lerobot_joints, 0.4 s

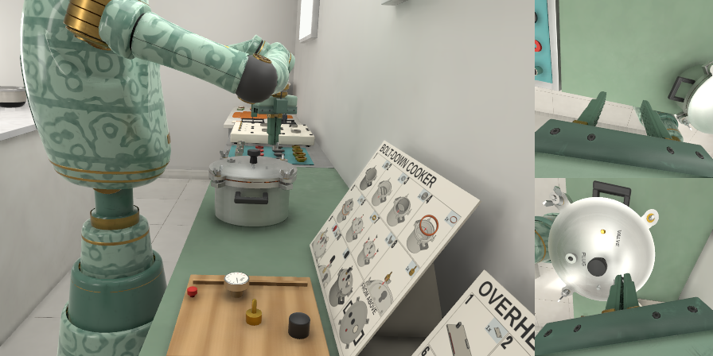R joints 73 12 -77 93 113 -125 15, 427 -6 218, -1 -1 -100, 96 27 -1, 2. L joints 63 64 -58 113 122 -122 -100, 412 329 254, 0 0 -100, -13 -99 0, 60. Torso joints 414. Base. Camera 242 -1114 422, 15 95 -27, 99 -14 4
{"right_j1.pos": 72.9, "right_j2.pos": 11.6, "right_j3.pos": -76.6, "right_j4.pos": 92.9, "right_j5.pos": 113.5, "right_j6.pos": -124.6, "right_j7.pos": 15.5, "right_grip.pos": 2, "left_j1.pos": 63.3, "left_j2.pos": 63.8, "left_j3.pos": -58.5, "left_j4.pos": 113.4, "left_j5.pos": 121.6, "left_j6.pos": -122.2, "left_j7.pos": -100.0, "left_grip.pos": 55, "t1.pos": 413.9, "forward.pos": 0.0, "left.pos": 0.0, "turn_left.pos": 0.0}

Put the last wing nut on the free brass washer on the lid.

{"right_j1.pos": 73.7, "right_j2.pos": -9.2, "right_j3.pos": -74.5, "right_j4.pos": 63.1, "right_j5.pos": 103.7, "right_j6.pos": -119.1, "right_j7.pos": 2.8, "right_grip.pos": 0, "left_j1.pos": 63.3, "left_j2.pos": 63.8, "left_j3.pos": -58.4, "left_j4.pos": 113.5, "left_j5.pos": 121.6, "left_j6.pos": -122.1, "left_j7.pos": -100.0, "left_grip.pos": 55, "t1.pos": 413.9, "forward.pos": -0.2, "left.pos": 0.0, "turn_left.pos": 0.0}
